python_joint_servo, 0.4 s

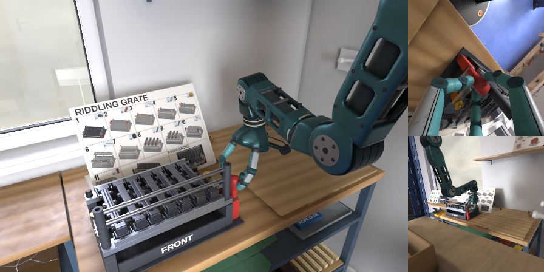R joints -16 7 96 -8 -103 -110, 359 141 120, -34 42 -84, -46 71 54, 25, tips 0 -13 147, 23 13 152, -20 11 152. Torso joints 830. Base. Camera -205 324 562, 87 -15 -46, -18 -98 -1
arm.servo_j([-0.285, 0.120, 1.668, -0.144, -1.792, -1.929])
arm.gripper.move(0.025)
arm.move_thumb(0.000, -0.013, 0.147)
arm.move_index(0.023, 0.013, 0.152)
arm.move_middle(-0.020, 0.011, 0.152)
torso.move(0.830)
base.move(0.000, 0.000, 0.000)

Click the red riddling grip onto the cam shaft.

arm.servo_j([-0.285, 0.119, 1.670, -0.143, -1.793, -1.928])
arm.gripper.move(0.053)
arm.move_thumb(0.000, -0.033, 0.151)
arm.move_index(0.032, 0.018, 0.152)
arm.move_middle(-0.029, 0.017, 0.152)
